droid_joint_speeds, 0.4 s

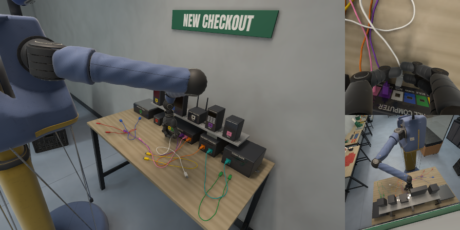R joints 83 46 -111 102 -68 -18 53, 720 -320 37, 9 -10 -99, -5 99 -10, 0, tips 0 -14 159, 15 4 159, -15 12 160. Torso joints 830. Base. Camera -146 -1050 787, 68 58 -45, 67 -74 6

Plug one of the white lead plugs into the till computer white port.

[0.00, -0.02, 0.00, -0.03, -0.01, -0.01, 0.00, 1.00, 0.000, -0.003, 0.004, 0.000, 0.000, 0.002, 0.000, 0.004, 0.003, 0.000, 0.000, 0.000, 0.000]
